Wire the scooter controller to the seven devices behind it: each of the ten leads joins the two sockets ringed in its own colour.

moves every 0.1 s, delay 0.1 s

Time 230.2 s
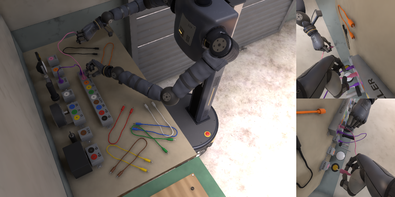C556 R391767542407535503494491401001t519534606i520556608m507545563r490544556l478542551e496755614 L414783489409537482521505402005t514467605i518438608m506456566r490459558l478459553e528763429

R472469489503500500500 L526452507498500505500m500500506r500501504l500500503e510503489
R466478487503500500500 L517446508498500507500l500500503
R462486485503500499500t501511495i501490495 L506443509498500508500r500500502
R459495484503500499500t501513493i501489493 L500442511497500509500m500500502r500500502l500500502
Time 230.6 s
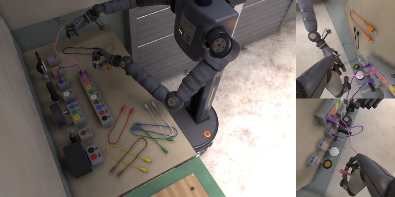C556 R377754537407536505493496400001t519534606i520556608m507545563r490544556l478542551e481749606 L423761493406528481521504402006t517468607i518438608m506456573r490460563l478460557e529762427

R459502484503500500500t501514492i502487492e470499466 L496443510497500510500r500500502
R461511484503500500500t502516491i501485490e475501464 L491444507497500511500r500500502
R463518485503500500500t503518489i499484489 L484447503497500511500l501501501
R469526487503500500500 L469463492497500510500
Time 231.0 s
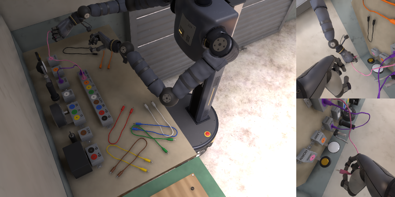C556 R359756530407536507493501400001t518535606i520556608m507545563r490544556l478542551e469748591 L420735496403512480520503402006t517468607i518438608m506456574r490460566l478460559e520754429

R476533490502500500500i503484489 L454481483497501510500
R484535493 L446493477497501510500
R490531496501500501500 L446499475497500510500t500504500i499496500
R495524498t503516491i503485491 L451501477498500509500
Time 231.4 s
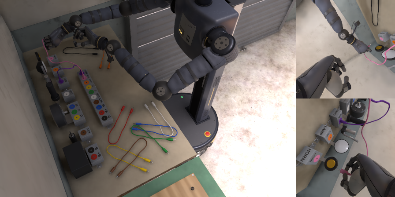C556 R350770526407536508493504400001t518535606i519556607m507545563r490544556l478542551e465749581 L399726488402497480520501402006t517468607i518438608m506456574r490460566l479461560e513742430

R498517499500500500500t502512494i502489494m500500499l500500499 L458501481498501506500
R499512500t501508496i501492496 L470500485499501504500
R499508500t501508496i501492496 L481500489499500503500
Rl501500500 L491501495
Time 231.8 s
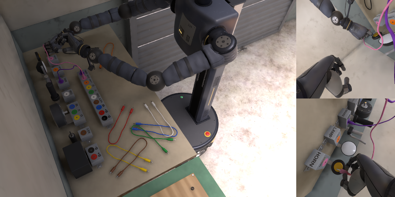C556 R348777526407536508493504400001t518534606i519556608m507545562r490544555l478542550e465750579 L382726481403488481519500402011t517472607i517434608m506456574r490460566l479461560e507732435

hold
hold
hold
hold
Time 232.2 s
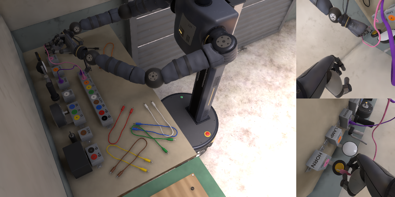C556 R348777526407536508493504400001t518534606i519556608m507545562r490544555l478542550e465750578 L381726480403487481519500402011t517472607i517434608m506456574r490460566l479461560e506731435

R500506499499500499500
R500512499497500499500
R500513499496500499500
R500513500497500498500
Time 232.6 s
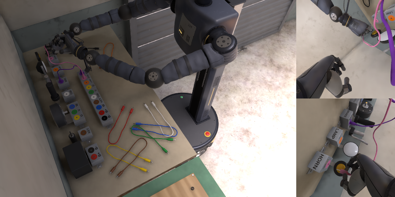C556 R348781525407537507493501400001t518534606i519556608m507545562r490544555l478542550e466751576 L381726480403487481519500402011t517472607i517434608m506456574r490460566l479461560e506731435

R500513500497500498500
R501513499497500499500
R500509500498500499500
R500506500
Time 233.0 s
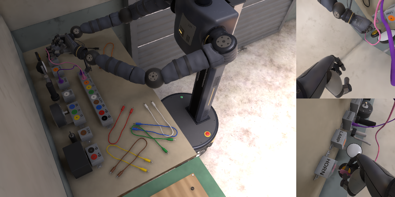C556 R348787525408539505493497400001t518534606i519556608m507545562r490544555l478542550e466754573 L381726480403487481519500402011t517472607i517434608m506456574r490460566l479461560e506731435

R500504500
R501504500
R500503499
R500503499
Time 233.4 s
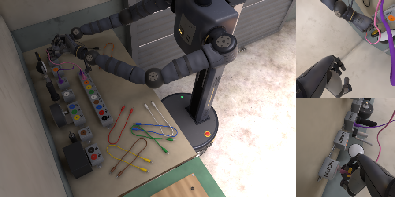C556 R348788525408540505493496400001t518534606i519556608m507545562r490544555l478542550e466754571 L381726480403487481519500402011t517472607i517434608m506456574r490460566l479461560e506731435

R500504500
R501505501t502510495i501490494m500500501l500500501
Rt502512494i502489493
Rt503514493i503487492
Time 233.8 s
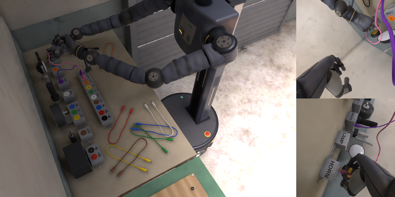C556 R348789525408540505493496400001t518534606i519556608m507545562r490544556l478542550e467755571 L381726480403487481519500402011t517472607i517434608m506456574r490460566l479461560e506731435

Rt502516491i504485490
Rt502518490i504483489
Rt502519489
Rt503522487i505480486
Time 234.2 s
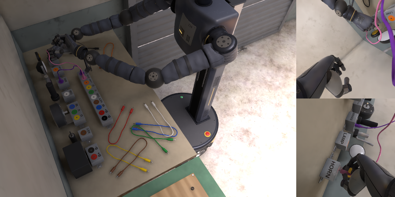C556 R348789525408540505493497400001t518535606i519556608m507545563r490544556l478542551e467755571 L381726480403487481519500402011t517472607i517434608m506456574r490460566l479461560e506731435

R500502500t505529478i507473477 L500500500
R499504500t505530477i507473476
R499506501t505530476i507472475
R500508502
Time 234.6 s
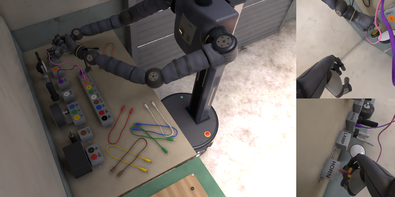C556 R348790525408540505493496400000t518536606i518556608m507545563r490544556l478542551e467755570 L381726480403487481519500402011t517472607i517434608m506456574r490460566l479461560e506731435

R500511502
R501513502
R501514502t506528478
R499515502
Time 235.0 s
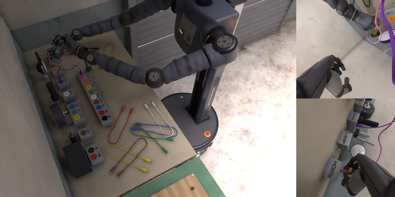C556 R348791526408539505493496400000t517537605i518558608m507545563r490544556l478542551e467755569 L382725480403487481519500402011t517472607i517434608m506456574r490460566l479461560e506731435

R499515503
R499518504
R499518503
R499517503
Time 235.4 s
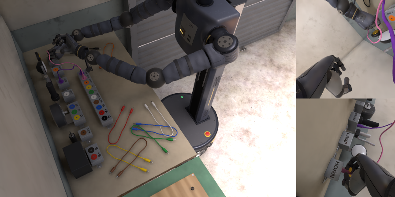C556 R348792526408539504493495400000t515538604i518559608m507545563r490544556l478542551e466756566 L382725480403486481519500402011t517472607i517434608m506456574r490460566l479461560e506731435

hold
hold
R500506499t506521486i506475484
R500498497t502508496i502490496
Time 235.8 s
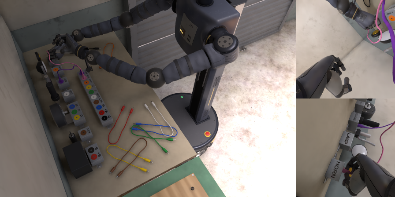C556 R348792526408539505493496400000t514539604i518559608m507545563r490544556l478542551e467756567 L382725480403486481519500402011t517472607i517434608m506456574r490460566l479461560e506732435

R500497497t500500499i500501500
R501497498t499499499i499503500 L501500501
R502496498t499498500i499504500 L511500505
R504494498 L522500511501500499500
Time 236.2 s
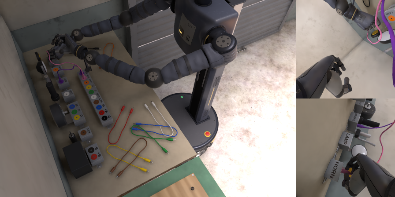C556 R348792526409540505493496400002t515536605i518560608m507545563r490544556l478542551e467756570 L381726481403487481519500402011t517472607i517434608m506456574r490460566l479461560e506732435

R509492499i500501500e503499519 L535499519501497494500e513523488
R513490501t500499499e505497527 L544498523502494489500e511514486
R519487503m500499502r500499501l500499501 L542498523505491484500e502495488
R525484506t502498501m500499505r500497503l500500503 L535500520507489479500e492476493
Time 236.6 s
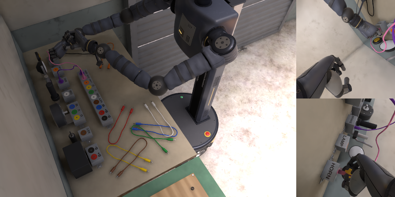C556 R353788525408540505493497400005t514534604i518563608m507545563r490544556l478542551e469754581 L398726489403500475525500403011t517472607i517434608m506456574r490460566l479461560e511738429

R535483513m500498507r500496505l500499504 L530504517508488477500e487466498
R542480519499500499500t502499502m500499507r500498506l501497504 L527507516508487477500e487462502
R544471522500501495500t502499501m500500506l501498505 L525510514509487477500e487462507
R543464522500503491500l500500503 L523514512511487478500e489466510
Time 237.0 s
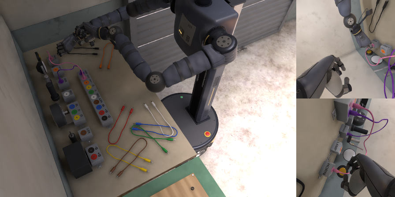C556 R366781530409540505494497400005t516533606i518563608m507543570r490540561l478540555e478756594 L409729495413530462541501409011t517472607i517434608m506456574r490460566l479461560e507727429

R538461519500505487500r500500502l500500502 L519519510512487479500e492468509
R533461515500505483500t500496500i499503499r500500502l500500502e503477524 L516524508513488479500e494473509
R527467512500505485500r500500502l501500501 L513530507515488480500e495483510
R521474509499504489500i500502500r500500502l501500501 L511532505515488481500e497489507
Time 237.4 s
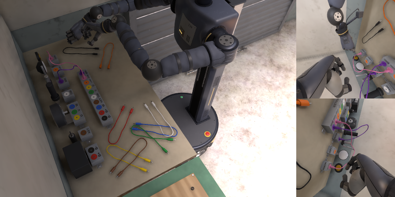C556 R386763540419558510487499401009t517530606i518564608m507544574r490540564l478539559e485749610 L420740500440567456560500420011t517472607i517434608m506456574r490460566l479461560e503712433

R514483506499502492500 L509528504511491486500e498494505
R508488504500501495500m500500501 L507519504507494491500
R504494502 L504510502504497496500
hold
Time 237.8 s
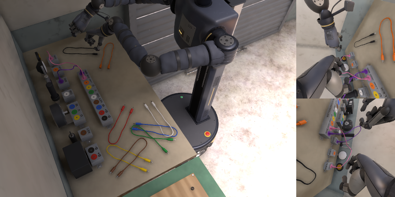C556 R392757542426566512484500401011t517528606i518565608m507543574r490540566l479539560e484746612 L425752502459582461569500428011t517472607i517434608m506456574r490460566l479461560e502712435

hold
hold
L500500500
hold
Re502512491
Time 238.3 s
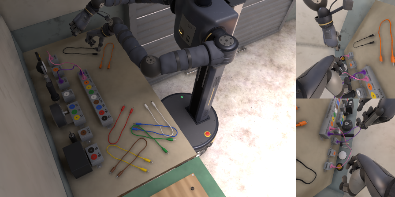C556 R392757542426566512484500401011t517528606i518565608m507544574r490540566l479539560e484746612 L425752502459582461569500428011t517472607i517434608m506456574r490460566l479461560e502712435

R500499499e504525481
Re504530476
Re503530474
Re503528471
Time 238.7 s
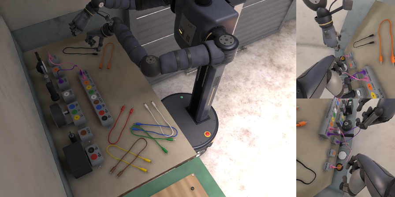C556 R392757542426566512484500401011t517528606i518565608m507544574r490540566l479539560e486757602 L425752502459582461569500428011t517472607i517434608m506456574r490460566l479461560e502712435

Re502526468
Re502524466
Re501521466
R501500500e501513477
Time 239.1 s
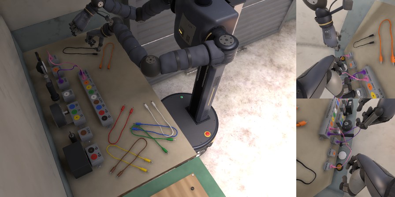C556 R392756542426566512484500401011t517528606i518565608m507544574r490540566l479539560e487768588 L425752502459582461569500428011t517472607i517434608m506456574r490460566l479461560e502711435

hold
hold
B500500499
B500500490
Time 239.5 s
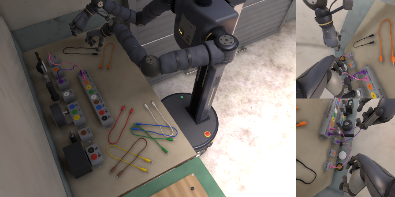C556 R392757543426566512484500401011t517528606i518565608m507544574r490540566l479539560e487769586 L425752503459582461569500428011t517472607i517434608m506456574r490460566l479461560e502711435

B500500474
R500500502 L500500501 B500500457
B500500448
L501500504 B500500450
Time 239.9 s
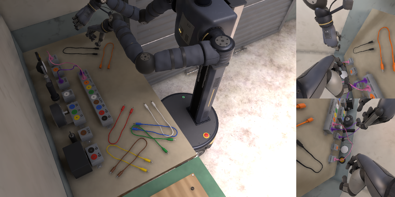C556 R396757563428566521472500404011t517528606i518565608m507544574r490540566l479539560e495769595 L424752519455583466561500420011t517472607i517434608m506456574r490460566l479461560e494712444

B500500461
B500500479
R500499496 L500500496
L499500496
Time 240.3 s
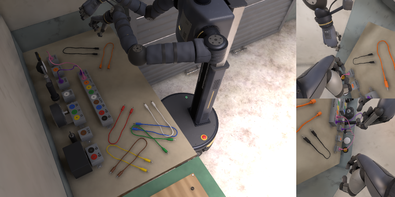C556 R401757577430566526465500406011t517528606i518565608m507544574r490540566l479539560e502769601 L425752532452582469554500416011t517472607i517434608m506456574r490460566l479461560e488711450

hold
R500500500
L501499501
hold
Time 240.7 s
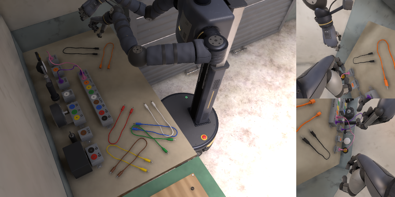C556 R400757576430566526465500406011t517528606i518565608m507544574r490540566l479539560e502769601 L425752531452582469554500416011t517472607i517434608m506456574r490460566l479461560e489712450

hold
L500500499
hold
hold
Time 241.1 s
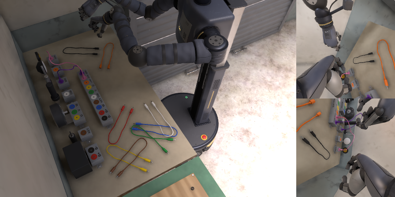C556 R400757576430566526465500406011t517528606i518565608m507544574r490540566l479539560e502769601 L425752530452582469554500416011t517472607i517434608m506456574r490460566l479461560e489711450

R503501496499502499500 L502500496501500499500
R507502490498504496500 L504500489503499497500
R511504481497508492500 L507501477505498494500
R515506474495512489500 L512502466508498491500
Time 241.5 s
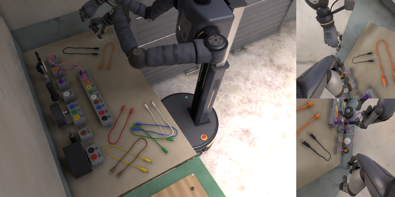C556 R403758573434570528461500408011t517528606i518565608m507544574r490540566l479539560e501770599 L427752528455585471555501417011t517472607i517434608m506456574r490460566l479461560e489712447

R518507471493515486500 L515502455512497487500
R519507469491518485500e489506469 L518502446515496485500e519512441
R519507470489519485500e490506466 L520503441517496484500e527513437
R518507472487519485500e492505467 L521503440517496485500
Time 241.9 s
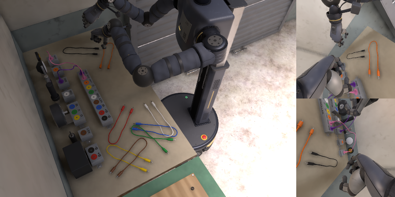C556 R413762559462587531437500423011t517528606i518565608m507544574r490540566l479539560e497773585 L436754504477597490561507421011t517472607i517434608m506456574r490460566l479461560e498718419

R517507474486519486500 L521504441516495488500
R517507476485519487500 L522504442514495490500
R517507476485519488500 L522503442512495493500
R516508476484519489500e504505486 L521503441510494497500
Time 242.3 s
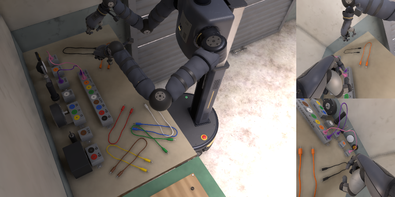C556 R420765549485597520419499442011t517528606i518565608m507544574r490540566l479539560e496775575 L445756482490599509567513427011t517472607i517434608m506456574r490460566l479461560e512723400

R516509476483519490500e508505500 L521503441506494500500
R517511477482519492500e513507502 L522503443503494503500
R517515478481519493500e519510505 L522503445500493506500
R517518478481519495500e523512509 L522503444498492507500
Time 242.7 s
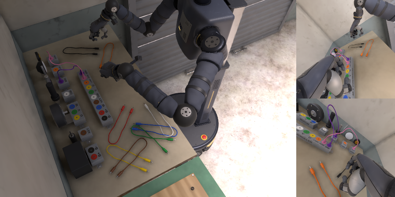C556 R428770537502600495405500468011t517528606i518565608m507544574r490540566l479539560e500777571 L454757456486598516573521435011t517472607i517434608m506456574r490460566l479461560e536725383

R516523479481519496500e532514507 L522502445496493508500
R516529480481519497500e539515508 L521501447494493508500
R513533483483517499500e541512513 L518501454495494507500
R510534487486513500500e538509510 L514501462496496505500
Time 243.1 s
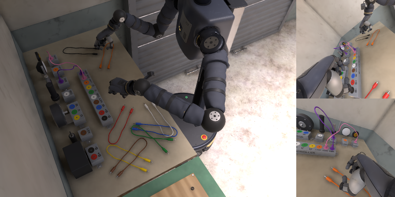C556 R435781527501594466400500496011t517528606i518565608m507544574r490540566l479539560e513783575 L463758431473596508577526442011t517472607i517434608m506456574r490460566l479461560e561720375

R507529490491508500500e527505511 L510500472497498503500
R505521493e514502510 L506500482
R502512496 L503500490
hold
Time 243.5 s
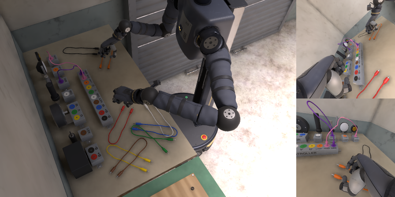C556 R438793522497590456400500506011t517528606i518565608m507544574r490540566l479539560e525786580 L468757420469595504578528443011t517472607i517434608m506456574r490460566l479461560e574715373

L500500499
hold
hold
R500504498
R500510495
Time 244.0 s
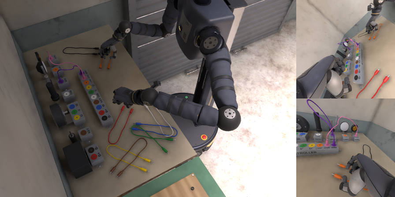C556 R438793522497590457400500506011t517528606i518565608m507544574r490540566l479539560e526786579 L468757420469595504578528443011t517472607i517434608m506456574r490460566l479461560e574715373

R500517492
R500521490499501500500
R500522492
R500519495e505500503
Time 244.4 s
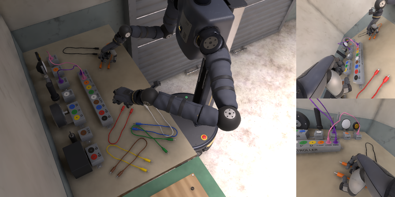C556 R438800519497590456400500507011t517528606i518565608m507544574r490540566l479539560e528787578 L468757420469595504578528443011t517472607i517434608m506456574r490460566l479461560e574715373

R500514499e501499508
R500509501e501499505
R500506500
L500500500
